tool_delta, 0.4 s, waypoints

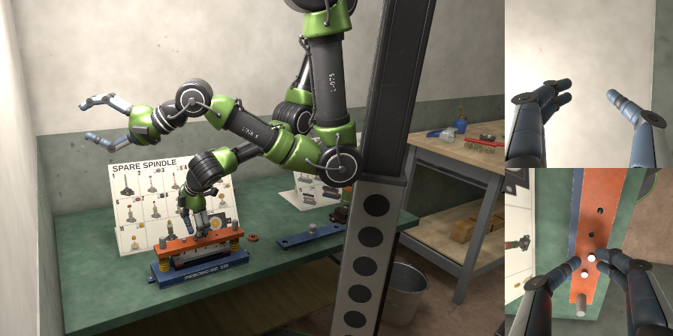R -148 579 925, 3 100 0, 69 -2 -72, 20, tips 0 -20 145, 12 18 146, -12 18 146. L -342 205 756, -100 -4 -1, -4 100 0, 50, tips 0 35 145, 12 -33 146, -12 -33 147. Base. Camera 1489, 2 37 93, 100 -4 0

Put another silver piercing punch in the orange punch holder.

R570394404501499498504t500499500i500503500m500502500 L501500500500500500501t500500500i500500500m500499500 B500500500
